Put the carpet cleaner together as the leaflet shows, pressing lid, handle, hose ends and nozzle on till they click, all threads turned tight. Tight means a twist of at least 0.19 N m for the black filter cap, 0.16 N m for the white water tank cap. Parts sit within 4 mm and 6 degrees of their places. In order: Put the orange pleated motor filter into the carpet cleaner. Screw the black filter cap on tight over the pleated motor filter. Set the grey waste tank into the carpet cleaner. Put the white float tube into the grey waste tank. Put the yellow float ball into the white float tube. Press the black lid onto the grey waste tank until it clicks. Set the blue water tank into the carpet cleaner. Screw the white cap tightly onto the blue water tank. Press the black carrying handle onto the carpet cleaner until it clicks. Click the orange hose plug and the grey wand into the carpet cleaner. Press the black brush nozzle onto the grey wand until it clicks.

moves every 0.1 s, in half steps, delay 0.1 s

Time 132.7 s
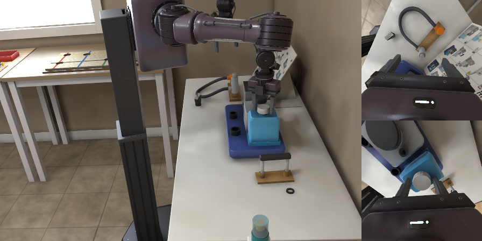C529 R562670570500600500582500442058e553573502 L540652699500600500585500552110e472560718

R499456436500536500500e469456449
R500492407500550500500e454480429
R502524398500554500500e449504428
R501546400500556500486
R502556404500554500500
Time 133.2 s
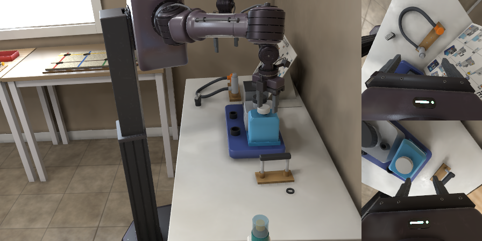C529 R563666550500600500554500416058e540569484 L540652699500600500585500552110e472560718

R503558407500552500500
R501558408500552500500
R500554415499548499500
R499546428499538499500
R498530452500526500500
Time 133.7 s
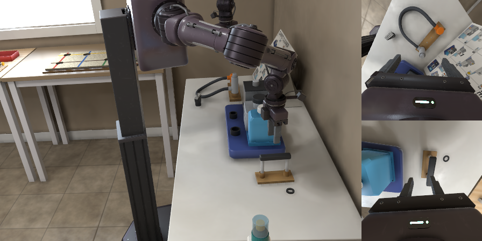C529 R564682526500600500509500400044e527576472 L540652699500600500585500552110e472560718

R498512479500512500500
hold
hold
hold
hold
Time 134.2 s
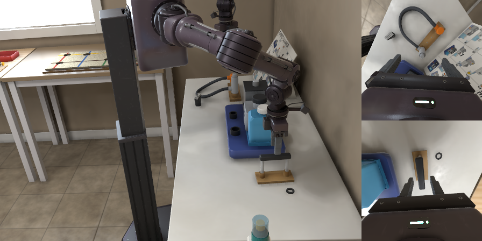C529 R564685521500600500500500400044e525576471 L540652699500600500585500552110e472560718

R499498501
R497498503
hold
hold
hold
R499524499
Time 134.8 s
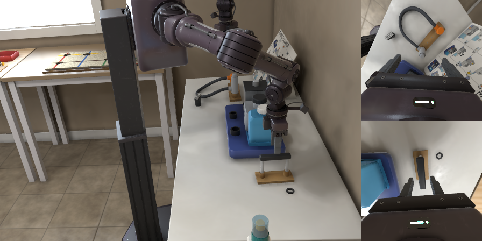C529 R564685522500600500500500400044e526576471 L540652699500600500585500552110e472560718

R499546499
R499552499501500499500
R499546499
R497528500
hold
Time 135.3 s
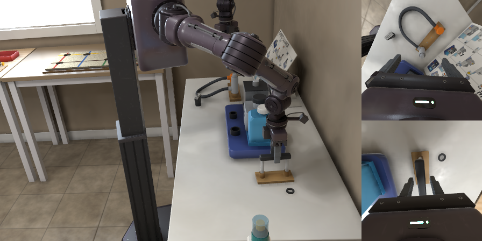C529 R564696521500600500500500400044e529580474 L540652699500600500585500552110e472560718

hold
R497498497500500500466
R499498499
hold
hold
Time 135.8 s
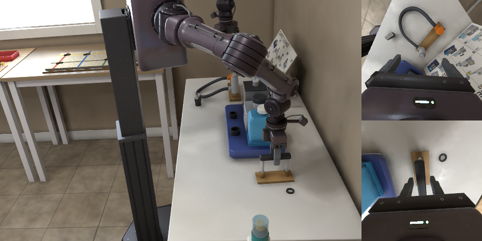C529 R564696522500600500500500400043e529580474 L540652699500600500585500552110e472560718

hold
hold
hold
hold
R497464500
R497426503500498500500
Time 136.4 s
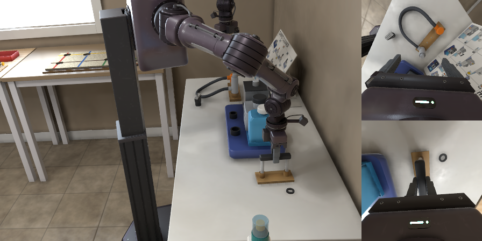C529 R563695522500600500501500400020e528579473 L540652699500600500585500552110e472560718

R498406517500490500500
R497406535500482500500
R499412554500472500500
R499420568500462503500
R500424576499458501500e552470538
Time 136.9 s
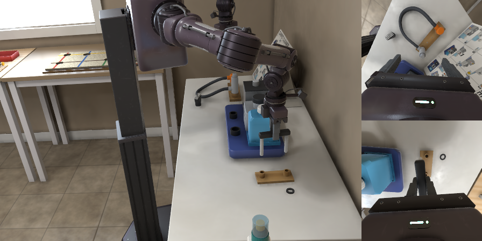C529 R563671531501600501517501402020e529574473 L540652699500600500585500552110e472560718

R498428581500456500500e555464546
R497430582500456500500e557452556
R497434582501454501500e553434563
R497442588501450501500e551422575
R497454593500448500500e550434587
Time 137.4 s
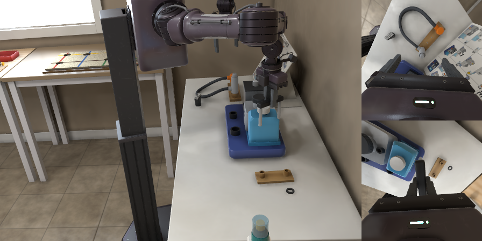C529 R564652553500600501557501418020e543558489 L540652699500600500585500552110e472560718

R499464598500446500500e547456590
R501472602501444499500e543474592
R499484603503442500500e537482595
R498496602503442500500e532486601
R496510601501444499500
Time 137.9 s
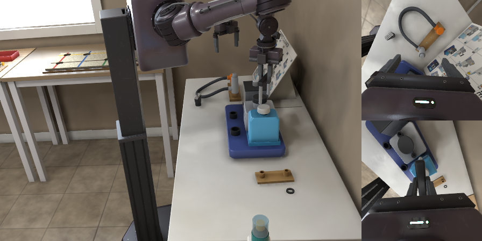C529 R564645581499600501591501459020e554550515 L540652699500600500585500552110e472560718

R499522595501448499500
R499538568501462499500
R498548537501478499500
R499540513503490500500
R499526499
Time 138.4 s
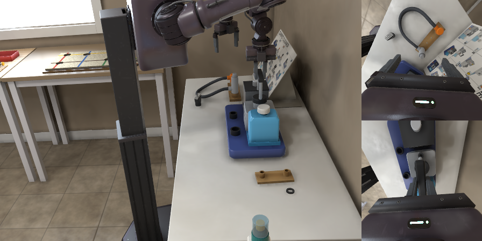C529 R564654601499600500600501494020e558554533 L540653699500600500585500552110e472560718

R498520496
R497518497
R497512497
hold
hold
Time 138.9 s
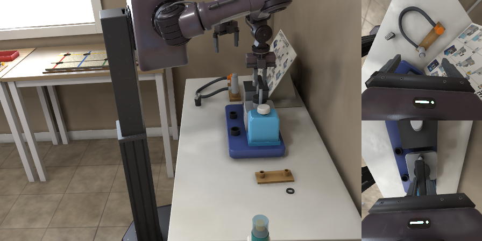C529 R564659601499600501600501494020e559557533 L540652699500600500585500552110e472560718

hold
hold
R499498499
hold
R500504500499500499500
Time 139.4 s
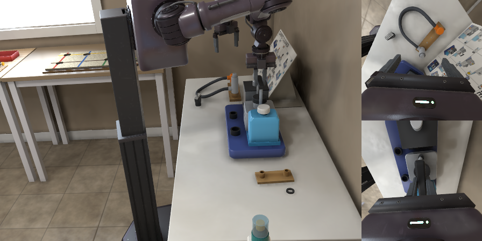C529 R564659601499600501600501494020e559557533 L540652699500600500585500552110e472560718

R500508500497498497500
R499512499
R497518497
R498526496
R500530497
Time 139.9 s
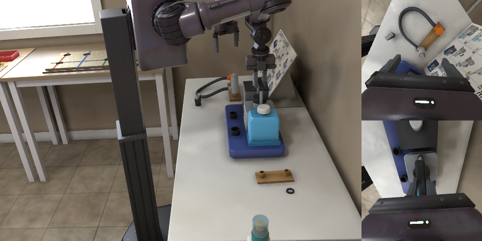C529 R564663601500600500600500495020e559560535 L540652699500600500585500552110e472560718

R500520497
hold
hold
R499500499
R499502499
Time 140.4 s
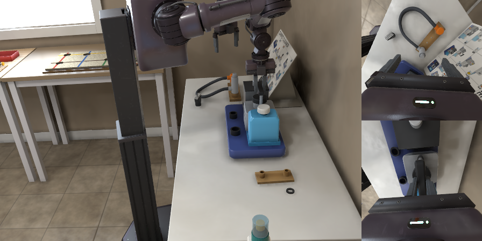C529 R564666601501600500600500495020e559561536 L540652699500600500585500552110e472560718

R499508499
R499514499
R499520499
R499526499
R499528499
R499526499
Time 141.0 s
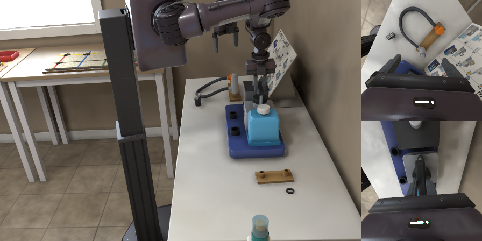C529 R564666601501600500600499495020e559562536 L540652699500600500585499552110e473560718

R500512497
R500500497
R499496499
hold
hold
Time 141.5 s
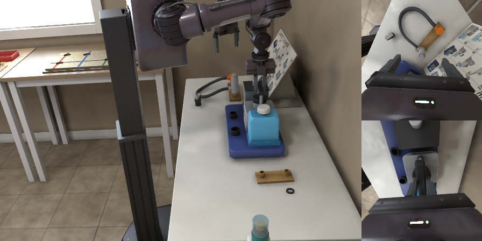C529 R564666601500600500600500495020e559561535 L541653699500600500585500552110e472560718

R499496499
hold
hold
R499494499
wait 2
R499494499500500500511
hold
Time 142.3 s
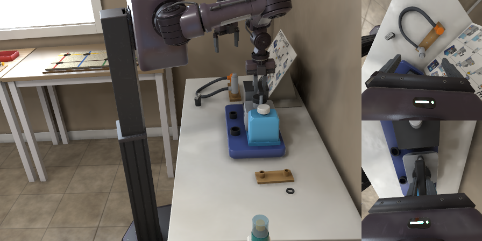C529 R564666601500600500600500495020e559561535 L540652699500600500585500552110e472560718

hold
hold
R497482497 L501502493500486500460
R499450501 L509506484500460500460
R501442525 L513510477500442500460
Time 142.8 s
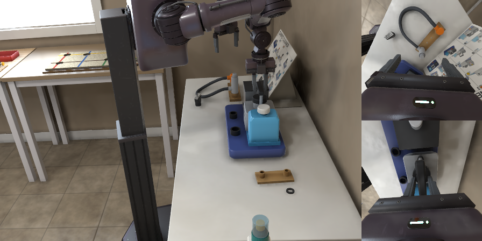C529 R564662602501600500600499495031e559558535 L541653699500600500580500559110e474560718

R503460561 L513510477500438500500
R506488588e490500592 L515510478500438500460
R506514596 L515512481500436500463
R506530585500500500526 L513512480499436499500
R502538559 L513512477500438497500e531500490
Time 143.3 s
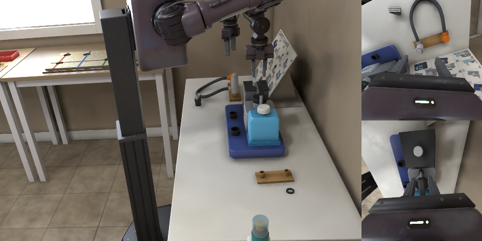C529 R566658622500600500600500495031e556560556 L545657693500600500533500594064e481561716

R501530531 L515510473501438499500e535498489
R500514508 L512508473500438500500e531502490
L513508474500436500500e531506490
L513510477500436500500e532506489
L513512480500438500500
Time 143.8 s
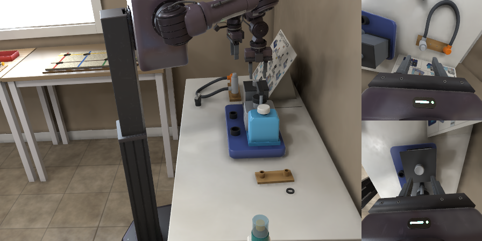C529 R566663628500600500600500495057e555563561 L550660687500600501474499597056e488561714

L513512480499438499500
L515512478499436499500
L513510477500436500500
L513510477500438500500
L513510477500438500500e529506486
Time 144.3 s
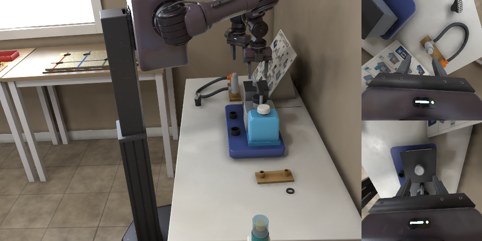C529 R566663628500600500600500495057e555563561 L554664682500600500424500565056e494565712

L513510477500438500500
L515510478500436500500
L512512478500436500500
L513512477500438500500
L513510477500438500500
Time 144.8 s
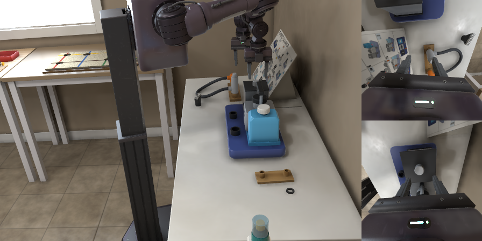C529 R566663628500600500600500495057e555563561 L558667676500600500401500511056e500568709

L515510478500436500500
L515510478500436500500e525512485
L513510477500438500500e525508485
L513512477500438500500
L513512477500438500500
